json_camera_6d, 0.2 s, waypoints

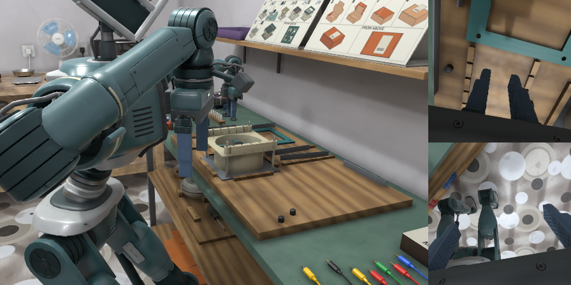R -33 23 649, -1 94 33, -18 32 -93, 110. L 72 -116 1571, -1 94 33, 36 32 -88, 25. Base. Camera 1333, 1 -95 -33
{"right": {"position": [-0.033, 0.023, 0.649], "rotation": [0.983, 0.064, -0.170, -0.182, 0.321, -0.929], "gripper": 0.110}, "left": {"position": [0.072, -0.116, 1.571], "rotation": [0.934, -0.111, 0.340, 0.358, 0.316, -0.879], "gripper": 0.025}, "base": [0.000, 0.000, 0.000]}

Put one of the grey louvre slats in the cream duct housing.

{"right": {"position": [-0.033, 0.023, 0.649], "rotation": [0.983, 0.064, -0.170, -0.182, 0.321, -0.930], "gripper": 0.110}, "left": {"position": [0.060, -0.121, 1.670], "rotation": [0.930, -0.116, 0.349, 0.368, 0.316, -0.874], "gripper": 0.025}, "base": [0.000, 0.000, 0.000]}
